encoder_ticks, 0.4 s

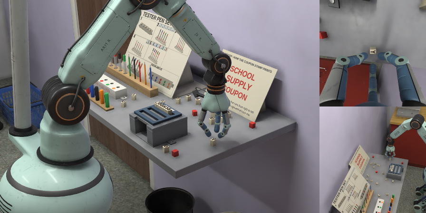R joints 12 29 108 3 37 8, 455 -97 55, 0 0 -100, 93 -37 0, 27, tips 0 -22 146, 19 11 146, -18 11 146. Torso joints 291. Base. Camera -531 -1244 868, 50 75 -43, 82 -57 -4
2182,2376,3272,2077,2470,2137,27,0,-22,146,19,11,146,-18,11,146,291,0,0,2048

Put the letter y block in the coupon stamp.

2182,2401,3271,2078,2446,2130,28,0,-22,147,19,11,146,-18,11,146,290,0,0,2048
